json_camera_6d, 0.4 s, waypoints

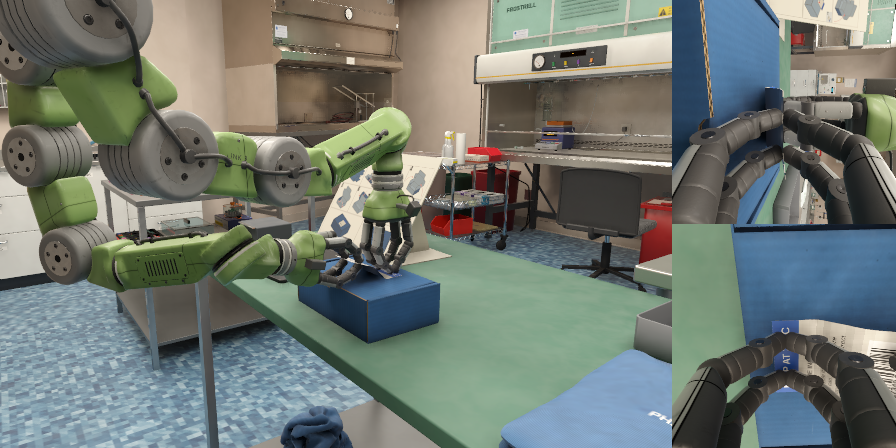R 100 79 1002, 2 98 21, -85 13 -52, 0, tips 19 -4 146, 18 7 146, -18 7 146, -18 -4 146. L 25 67 952, 72 8 69, 20 -97 -10, 0, tips 18 5 145, 18 -8 145, -18 -7 147, -18 5 147. Base. Camera 383, -1 -98 -21
{"right": {"position": [0.100, 0.079, 1.002], "rotation": [0.532, 0.170, -0.829, -0.847, 0.131, -0.516], "gripper": 0.000, "thumb": [0.019, -0.004, 0.146], "index": [0.018, 0.007, 0.146], "middle": [-0.018, 0.007, 0.146], "ring": [-0.018, -0.004, 0.146]}, "left": {"position": [0.025, 0.067, 0.952], "rotation": [-0.669, -0.211, 0.713, 0.203, -0.974, -0.098], "gripper": 0.000, "thumb": [0.018, 0.005, 0.145], "index": [0.018, -0.008, 0.145], "middle": [-0.018, -0.007, 0.147], "ring": [-0.018, 0.005, 0.147]}, "base": [0.000, 0.000, 0.000]}

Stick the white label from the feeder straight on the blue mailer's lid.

{"right": {"position": [0.099, 0.088, 1.002], "rotation": [0.533, 0.170, -0.829, -0.846, 0.122, -0.519], "gripper": 0.000, "thumb": [0.018, 0.005, 0.142], "index": [0.018, -0.007, 0.140], "middle": [-0.018, -0.008, 0.140], "ring": [-0.018, 0.009, 0.140]}, "left": {"position": [0.026, 0.063, 0.951], "rotation": [-0.670, -0.201, 0.715, 0.180, -0.978, -0.106], "gripper": 0.003, "thumb": [0.018, 0.008, 0.145], "index": [0.018, -0.012, 0.145], "middle": [-0.018, -0.010, 0.147], "ring": [-0.018, 0.009, 0.147]}, "base": [0.000, 0.000, 0.000]}
